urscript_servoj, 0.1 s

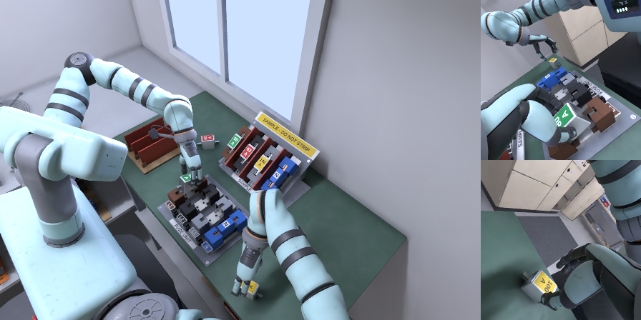R joints 88 76 -65 127 -107 141 4, 331 -246 74, -1 0 -100, -95 -30 0, 45, tips 13 11 105, 18 68 105, 4 68 105. L joints 116 71 -99 117 -54 56 125, 400 86 84, -26 0 -97, 2 100 -1, 23, tips 12 -20 104, 17 -56 105, 3 -57 105. Torso joints 157. Base. Camera 145 -424 803, 44 49 -76, 74 -67 0
servoj([1.5369, 1.3296, -1.1314, 2.2193, -1.8673, 2.4596, 0.0742]) # right
rq_move(113) # right
set_thumb([0.013, 0.011, 0.105]) # right
set_index([0.018, 0.068, 0.105]) # right
set_middle([0.004, 0.068, 0.105]) # right
servoj([2.0283, 1.2372, -1.7292, 2.0506, -0.9349, 0.9710, 2.1868]) # left
rq_move(181) # left
set_thumb([0.012, -0.020, 0.104]) # left
set_index([0.017, -0.056, 0.105]) # left
set_middle([0.003, -0.057, 0.105]) # left
set_torso([0.157])
set_base([0.000, 0.000, 0.0000])

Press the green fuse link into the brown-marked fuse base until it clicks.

servoj([1.5367, 1.3283, -1.1335, 2.2167, -1.8690, 2.4596, 0.0723]) # right
servoj([2.0810, 1.2732, -1.7761, 2.1570, -1.0423, 0.8214, 2.2937]) # left
rq_move(229) # left
set_thumb([0.016, -0.046, 0.095]) # left
set_index([0.017, -0.039, 0.099]) # left
set_middle([0.004, -0.048, 0.102]) # left
set_base([0.000, 0.000, -0.0002])
